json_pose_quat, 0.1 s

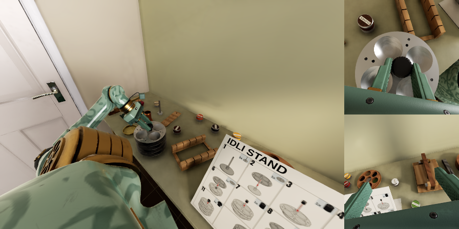R 440 -296 455, 85 18 -50, 22 -98 1, 110. L 266 515 167, 51 -33 -79, -55 -84 -1, 33. Base. Head 59 34. Camera 134 76 537, 43 70 -56, 85 -52 0
{"right": {"position": [0.440, -0.296, 0.455], "rotation": [0.052, -0.860, -0.096, -0.498], "gripper": 0.110}, "left": {"position": [0.266, 0.515, 0.167], "rotation": [0.087, 0.907, -0.274, 0.309], "gripper": 0.033}, "base": [0.000, 0.000, 0.000], "head": [1.022, 0.599]}

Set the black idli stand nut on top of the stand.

{"left": {"position": [0.266, 0.517, 0.166], "gripper": 0.047}, "head": [1.021, 0.598]}
